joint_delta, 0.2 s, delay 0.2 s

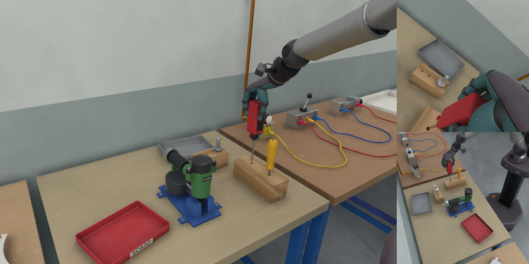R joints 46 30 10 87 10 28 -22, 555 -330 1105, 1 2 -100, 92 -40 0, 36, tips 15 21 124, 20 72 126, 4 72 125, -12 71 122, -27 68 109. Torso joints 749. Camera 234 522 1455, 48 -77 -42, -84 -53 2

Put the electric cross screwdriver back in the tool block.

R509534511526507443481485t501535488i500479494m500488496r500494498l500500500
